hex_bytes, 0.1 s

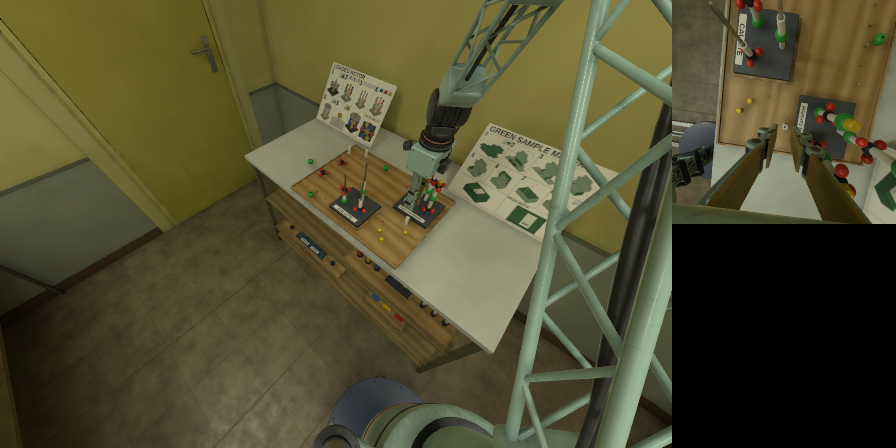R 274 644 584, -1 100 -1, 69 1 72, 27. Base. Camera 784, 0 80 60, 100 0 0

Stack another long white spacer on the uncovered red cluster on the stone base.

7F28038AE80180580DD96800800800
